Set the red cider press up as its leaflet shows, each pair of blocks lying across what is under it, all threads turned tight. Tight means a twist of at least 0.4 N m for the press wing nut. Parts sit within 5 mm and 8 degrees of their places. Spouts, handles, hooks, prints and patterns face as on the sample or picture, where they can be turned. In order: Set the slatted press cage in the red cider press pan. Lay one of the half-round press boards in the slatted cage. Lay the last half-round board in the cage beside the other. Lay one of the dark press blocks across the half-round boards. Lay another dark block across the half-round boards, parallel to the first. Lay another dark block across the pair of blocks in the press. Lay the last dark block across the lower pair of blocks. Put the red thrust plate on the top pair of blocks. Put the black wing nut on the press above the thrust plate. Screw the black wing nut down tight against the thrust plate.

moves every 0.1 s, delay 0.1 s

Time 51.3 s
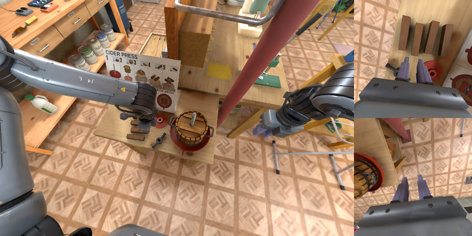C563 R583617290500600500597500477026e617528226 L458650307480598502511500599022e415538293

L487510504e482518502
L493505502500499500500
L498502501
hold
L500500500
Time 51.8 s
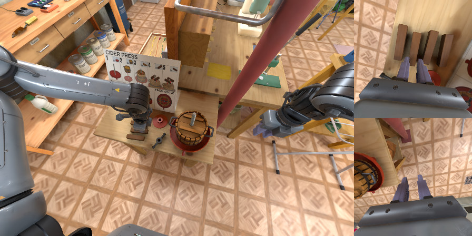C563 R583617290500600500597500477026e617528226 L453654308481598502509500600022e408544293

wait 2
L500501500500500500510
L500502500
L500503499
L500504499
L499505500
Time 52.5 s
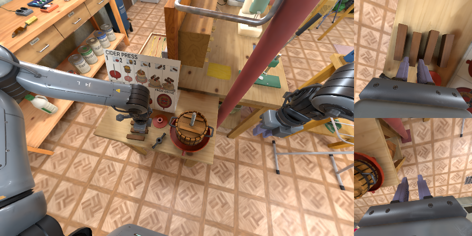C563 R583617290500600500597500477026e617528226 L453655308480598502509500600031e408545293

L499505500
L500506500
L501508500
L500510500
L500512500
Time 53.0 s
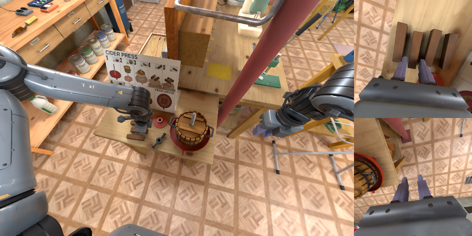C563 R583617290500600500597500477026e617528226 L453659308480598502509500600032e409547294

L500510500
L500507500
hold
L500501500
hold
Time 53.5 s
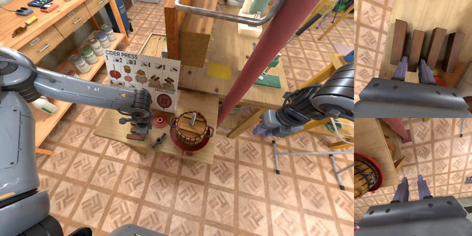C563 R583617290500600500597500477026e617528226 L453663308480598502509500600032e409550295

hold
L500500500500499500468
hold
hold
hold
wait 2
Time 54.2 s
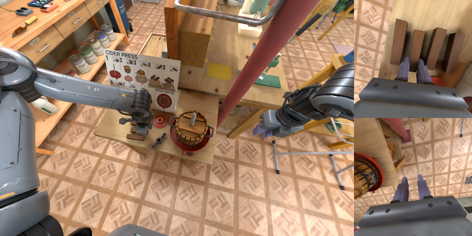C563 R583617290500600500597500477026e617528226 L453663308480598502508500600022e409550296

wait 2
L500496500
L500489500
L505479500500497501500
L514469500500490501500e509483497
L525463502500481500500e516482498
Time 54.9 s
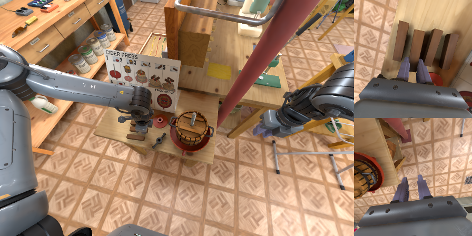C563 R583617290500600500597500477026e617528227 L455656308480598501504500600022e409547295

L535464503500472500500e524484500
L541466503500468500500e532483500
L543466504500467500500e534481498
L543467504500466500500e533480495
L543467504500466500500e532482494
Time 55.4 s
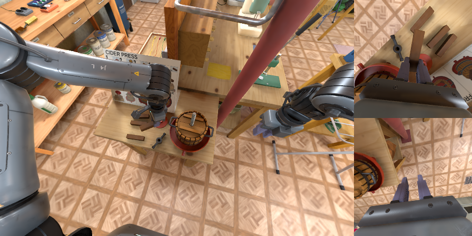C563 R583617290500600500597500477026e617528227 L475636310482598491451499587022e423537294

L545468504500467500500e532485493
L547471505500467499500e532488493
L547478505500470500500e532496496
L547487505500475500500e534505499
L541496504500482500500
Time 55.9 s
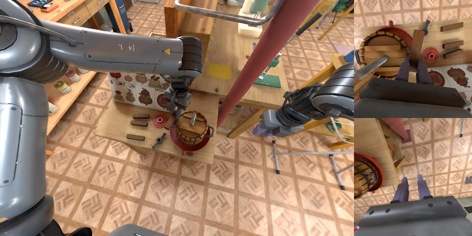C563 R583617290500600500597500477026e617528226 L500621313491598482410499544022e441530291

L529501503500489500500
L518502502500494499500
L509502502501497499500
L503501501
L501501500
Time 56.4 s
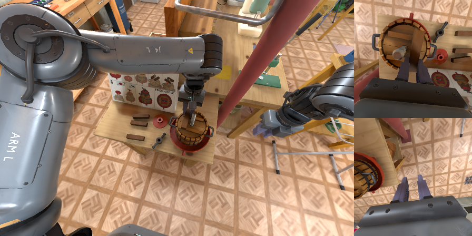C563 R583617290500600500597500477026e617528226 L512621314494598481404500529022e452534291

hold
L500500500
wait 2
L499501500499499501500
L499502499
L499504499
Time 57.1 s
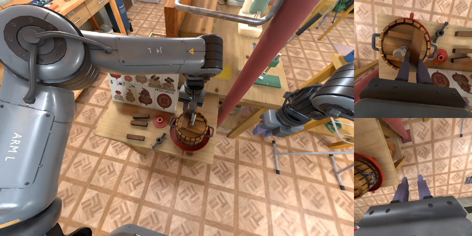C563 R583617290500600500597500477026e617528226 L512622314494598481404499528022e453535291

L499506500
L500507500
L500506500
L500504500
hold
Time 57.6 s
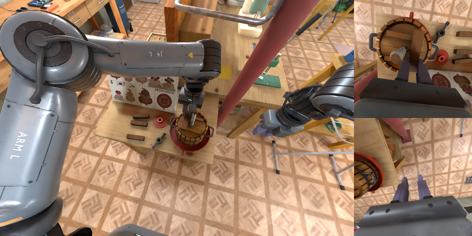C563 R583617290500600500597500477026e617528226 L512625314494598481404499528022e453536292

hold
L500500500500500500511
hold
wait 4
L500499500
L500493500
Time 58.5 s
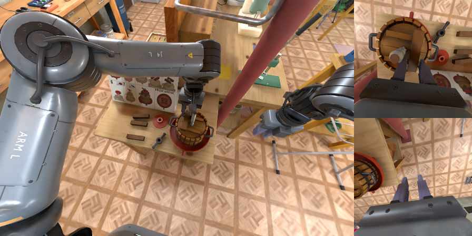C563 R583617290500600500597500477026e617528226 L512625314494598481404499528033e453537292

L498485501500501500500
L488479504500504500500e492481492
L476478507500507500500e485473489
L464488510500512500500e480478492
L459501512500516500500e477488497
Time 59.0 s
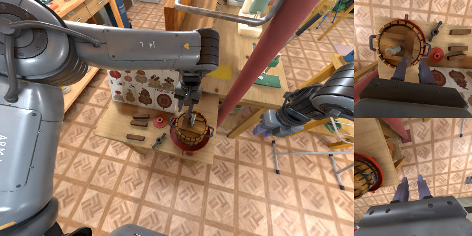C563 R583617290500600500597500477026e617528226 L507617316493598481406499534033e450529289

L462512511500518500500e479499502
L467517510500519500500e483504504
L471521509499519500500
L473522508500519500500
L473523508500519500500
